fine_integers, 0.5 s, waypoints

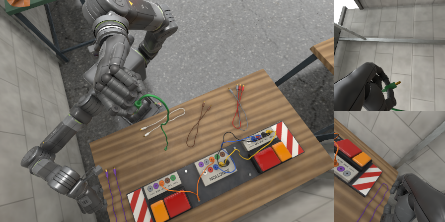R 422 -469 1042, 0 0 -100, 92 -38 0, 15, tips 17 26 107, 17 68 108, 6 43 74, -10 40 66, -22 39 59. L 448 -126 1499, 88 -4 -47, -21 86 -46, 1, tips 19 -35 106, 19 -57 108, 7 -45 63, -10 -44 55, -22 -42 51. Base. Camera 557 -159 1781, -23 21 -95, 76 65 -4
42161,-46927,104221,-26112,-17426,30,1463,1719,2591,10654,1709,6798,10778,634,4311,7425,-981,4013,6597,-2156,3889,5938,44826,-12555,149926,-5196,20204,-3690,51,1889,-3550,10556,1854,-5674,10774,657,-4528,6287,-1049,-4354,5541,-2213,-4168,5078,0,0,0

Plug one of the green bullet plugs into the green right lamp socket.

42222,-46939,104175,-26127,-17432,27,1475,1732,2526,10668,1696,6801,10781,632,4313,7419,-987,4014,6569,-2116,3878,5853,42910,-11604,153892,-2766,18021,-6523,0,2041,-5448,9358,2302,-3721,9374,657,-4578,6087,-1049,-4404,5391,-2213,-4268,4978,15,29,1
